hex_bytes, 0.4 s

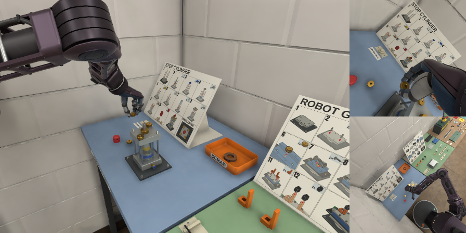R -155 313 682, 0 100 0, 67 0 74, 14, tips 12 24 104, 20 49 106, 5 52 105, -8 34 49, -18 33 44. Base. Camera 1328, 0 44 90, 100 1 0

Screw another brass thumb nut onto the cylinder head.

3F37B57147EF7FD4AAFF38008008008008008008008008007F480B7F77FD80C7F3800800800
